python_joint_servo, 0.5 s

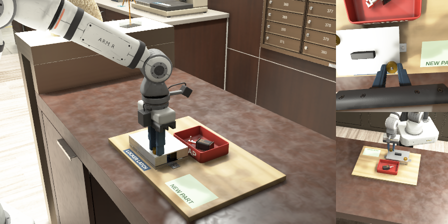R joints 39 15 107 0 59 -17, 425 -295 69, -1 1 -100, -37 -93 -1, 24. Torso joints 370. Camera -272 -832 560, 74 53 -40, 57 -82 -2
arm.servo_j([0.682, 0.263, 1.872, 0.004, 1.021, -0.302])
arm.gripper.move(0.024)
torso.move(0.370)

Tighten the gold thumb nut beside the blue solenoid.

arm.servo_j([0.680, 0.261, 1.874, 0.001, 1.008, 0.847])
arm.gripper.move(0.000)
